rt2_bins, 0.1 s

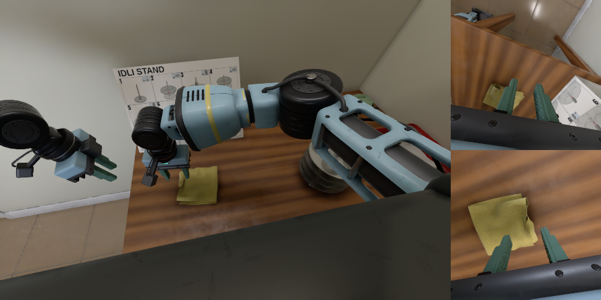R 439 80 85, 0 -3 -100, 14 99 -3, 50. L 450 247 144, 5 -25 -97, 99 16 1, 29. Base. Camera 153 -14 567, 58 -12 -80, -20 -98 0

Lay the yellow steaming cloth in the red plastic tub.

0 128 127 122 128 128 126 119 128 128 128 128 128 128 188 128 128 128
